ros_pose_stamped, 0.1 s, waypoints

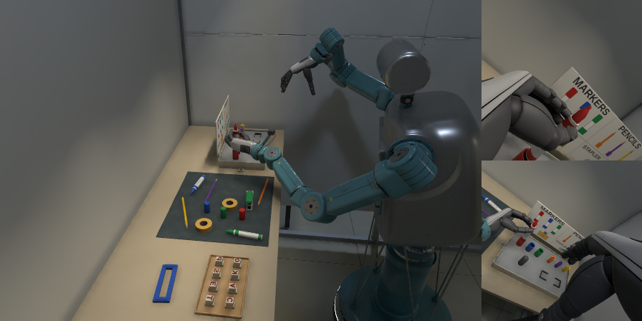R 504 -201 317, 0 0 -100, 100 0 0, 96, tips 15 -12 123, 21 106 124, 4 106 125. L 728 -93 149, 52 -85 3, -85 -52 -2, 12, tips 15 -32 124, 20 -59 125, 4 -60 125. Base. Camera 281 1134 776, 28 -82 -50, -95 -32 -1
right_pose: {position: {x: 0.5038, y: -0.2012, z: 0.3169}, orientation: {x: 0.707, y: 0.707, z: -0.001, w: 0.002}}
right_gripper: {position: 0.0960}
right_thumb: {thumb_x: 0.0150, thumb_y: -0.0120, thumb_z: 0.1231}
right_index: {index_x: 0.0212, index_y: 0.1056, index_z: 0.1243}
right_middle: {middle_x: 0.0040, middle_y: 0.1063, middle_z: 0.1253}
left_pose: {position: {x: 0.7276, y: -0.0927, z: 0.1486}, orientation: {x: 0.602, y: -0.346, z: 0.629, w: 0.348}}
left_gripper: {position: 0.0124}
left_thumb: {thumb_x: 0.0151, thumb_y: -0.0319, thumb_z: 0.1241}
left_index: {index_x: 0.0202, index_y: -0.0590, index_z: 0.1255}
left_middle: {middle_x: 0.0037, middle_y: -0.0597, middle_z: 0.1250}
base: {forward: 0.0000, left: 0.0000, turn_left: 0.000}

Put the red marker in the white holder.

right_pose: {position: {x: 0.5038, y: -0.2014, z: 0.3160}, orientation: {x: 0.707, y: 0.707, z: 0.000, w: 0.000}}
left_pose: {position: {x: 0.7280, y: -0.0919, z: 0.1438}, orientation: {x: 0.607, y: -0.343, z: 0.628, w: 0.346}}
left_gripper: {position: 0.0003}
left_thumb: {thumb_x: 0.0168, thumb_y: -0.0479, thumb_z: 0.1188}
left_index: {index_x: 0.0202, index_y: -0.0490, index_z: 0.1218}
left_middle: {middle_x: 0.0044, middle_y: -0.0550, middle_z: 0.1230}
